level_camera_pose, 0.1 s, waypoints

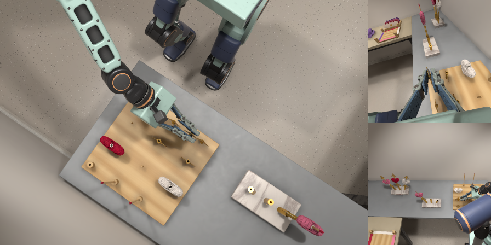R 20 1228 114, 62 66 -42, -56 0 -83, 10. Base. Camera 2158, 0 99 12, 100 0 0
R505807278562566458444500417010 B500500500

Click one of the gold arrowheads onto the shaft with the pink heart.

R512804274561567458443500418000
